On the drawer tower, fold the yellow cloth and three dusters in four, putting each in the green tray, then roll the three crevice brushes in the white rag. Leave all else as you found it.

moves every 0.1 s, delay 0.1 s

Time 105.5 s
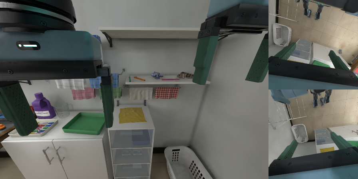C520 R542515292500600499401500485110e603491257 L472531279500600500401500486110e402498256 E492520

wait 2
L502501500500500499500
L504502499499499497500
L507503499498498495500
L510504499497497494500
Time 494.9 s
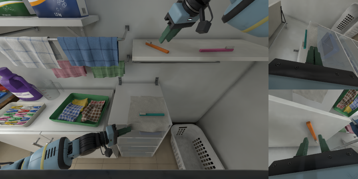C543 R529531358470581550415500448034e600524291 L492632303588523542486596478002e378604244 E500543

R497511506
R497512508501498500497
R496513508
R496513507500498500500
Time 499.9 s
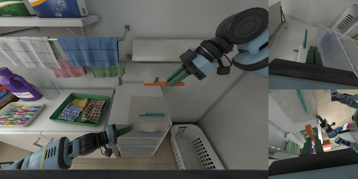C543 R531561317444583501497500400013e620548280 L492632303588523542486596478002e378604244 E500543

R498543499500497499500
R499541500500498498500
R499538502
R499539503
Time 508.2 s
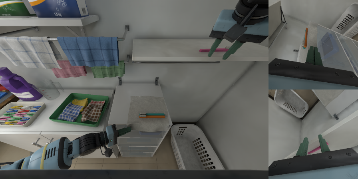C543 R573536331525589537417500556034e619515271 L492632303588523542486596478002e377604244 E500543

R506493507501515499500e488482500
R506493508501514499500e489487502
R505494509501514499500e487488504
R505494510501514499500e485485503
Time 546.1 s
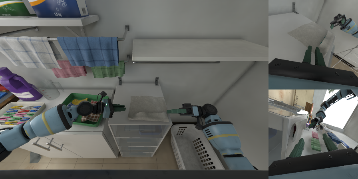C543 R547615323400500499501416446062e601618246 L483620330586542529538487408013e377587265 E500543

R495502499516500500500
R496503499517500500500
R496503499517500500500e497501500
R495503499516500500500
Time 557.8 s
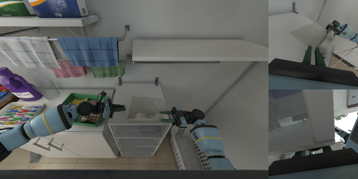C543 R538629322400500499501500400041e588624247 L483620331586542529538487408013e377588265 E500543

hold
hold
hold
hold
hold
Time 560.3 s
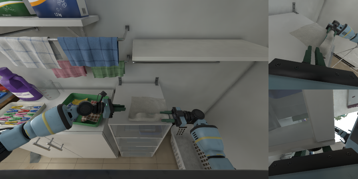C543 R538629322400500499501500400041e588624247 L483620331586542529538487408013e377588265 E500543

hold
hold
hold
hold
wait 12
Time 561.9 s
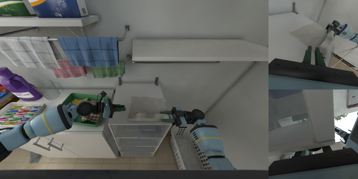C543 R538629322400500499501500400041e588624247 L483620331586542529538487408013e377588265 E500543

hold
hold
hold
hold
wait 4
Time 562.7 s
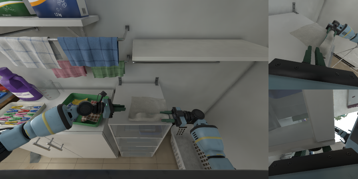C543 R538629322400500499501500400041e588624247 L483620331586542529538487408013e377588265 E500543

hold
hold
hold
hold
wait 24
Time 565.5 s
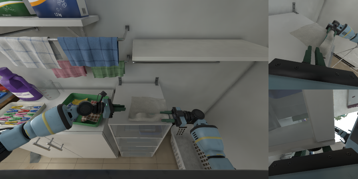C543 R538629322400500499501500400041e588624247 L483620331586542529538487408013e377588265 E500543

hold
hold
hold
hold
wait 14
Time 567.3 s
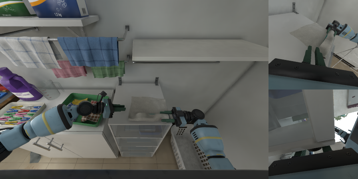C543 R538629322400500499501500400041e588624247 L483620331586542529538487408013e377588265 E500543

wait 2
R500500500497500500500
R500498500495500500500
R500497501492500500500
R500496501490500500500
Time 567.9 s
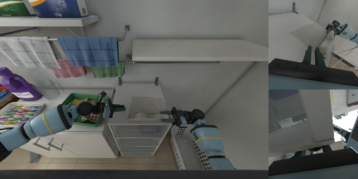C543 R538628322400500499501495400041e589624247 L483620331586542529538487408013e377588265 E500543

R500495501489500500500
R499495501488500500500
R499495502487500500500
R500495502487500500500
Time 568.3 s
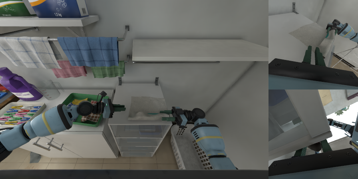C543 R538626323400501499501477403041e590623247 L483620331586542529538487408013e377588265 E500543

R500495502487500501500
R500495502487500501500
R500496502487500500500
R500496502488500500500
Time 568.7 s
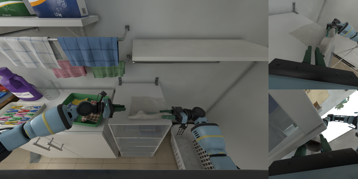C543 R538624324400500499501459409041e590622248 L483620331586542529538487408013e377588265 E500543

R500496502488500500500
R500496503487500500500
R500497503487500500500
R499497502487500501500
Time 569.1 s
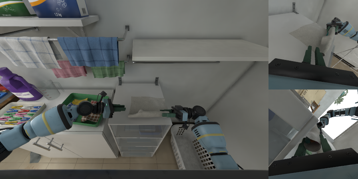C543 R538623325400501499501442418041e592622249 L483620331586542529538487408013e377588265 E500543

R500497502487500501500
R500497503488500500500
R500497503488500500500
R499497503487500500500
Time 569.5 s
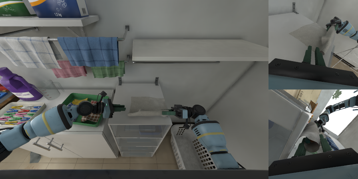C543 R537622326400500498501428431041e592621250 L483620331586542529538487408013e377588265 E500543

R500498503487500500500
R500498503487500500500
R500498503487500500500
R499498503487500500500
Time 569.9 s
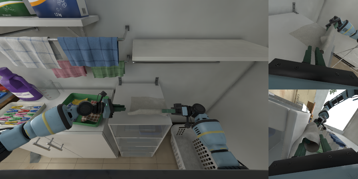C543 R537621327400500498501416446041e593620251 L483620331586542529538487408013e377588265 E500543

R500498503487500500500
R500498504488500500500
R500499504488500500500
R500500503487500501500
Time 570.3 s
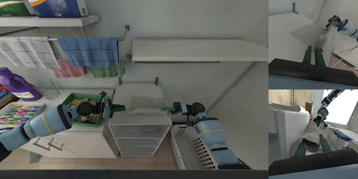C543 R537620329400501498500407463041e594619253 L483620331586542529538487408013e377588265 E500543

R500500503487500501500
R500499503487500500500
R500499503487500499500e505496503
R499500503488500500500
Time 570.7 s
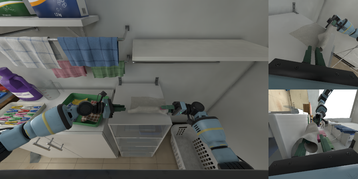C543 R537620330400500498500402482041e594618254 L483620331586542529538487408013e377588265 E500543

R500500504488500501500
R499500504487500500500
R500499503487500500500
R500500503487500500500
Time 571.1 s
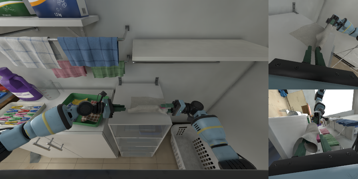C543 R537620332400501498499400501041e595617256 L483620331586542529538487408013e377588265 E500543

R500500503487500500500
R500500504487500500500
R500500503488500500500
R500499503488500500500
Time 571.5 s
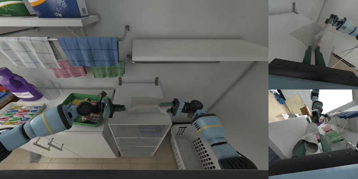C543 R537620333400500498499402520041e596616257 L483620331586542529538487408013e377588265 E500543

R500499503487501500500
R500500504487501500500
R499501503487500501500
R499501504487500501500
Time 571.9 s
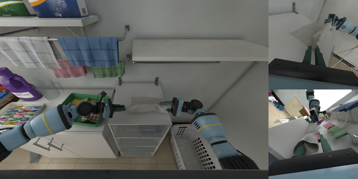C543 R537620335400500499499408538041e596615258 L483620331586542529538487408013e377588265 E500543

R499501503487500500500
R500501503488500500500
R500501503488500500500
R500501503487500500500
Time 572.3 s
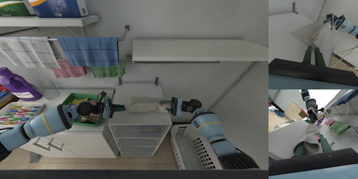C543 R537621336400500499499417555041e596614260 L483620331586542529538487408013e377588265 E500543

R500502503487500500500
R500502503487500500500
R499502503487500500500
R499502503488500500500
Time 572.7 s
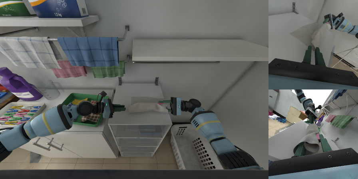C543 R537621337400500498499429570041e596613262 L483620331586542529538487408013e377588265 E500543

R500503503488500500500
R500503503487500501500
R500503503487500501500
R499503502487500500500e503497503
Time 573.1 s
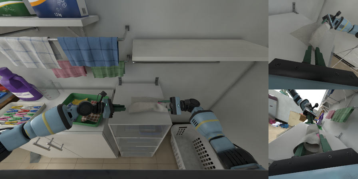C543 R536623339400500498499444583041e596612263 L483620331586542529538487408013e377588265 E500543

R500503502487500500500
R500503502488500500500
R500504502488500500500
R500504502487500500500
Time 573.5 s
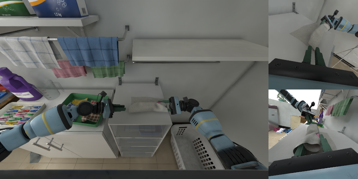C543 R536624339400500498498460592041e596611264 L483620330586542529538487408013e377588265 E500543

R500504502487500500500
R499504502487500500500
R499504502487500500500
R500504501488500500500
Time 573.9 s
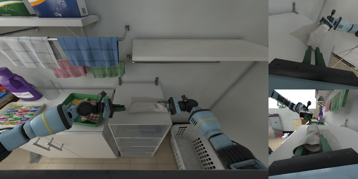C543 R536626340400500498498479598041e596610266 L483620330586542529538487408013e377587265 E500543

R500504501488500500500
R500504501489500500500
R499503501491500500500
R500502501494500501500
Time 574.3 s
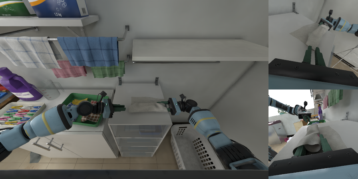C543 R536627341400500498498496600041e595610267 L483620330586542529538487408013e377588265 E500543

R500501500497500501500
R500500500
hold
hold
hold
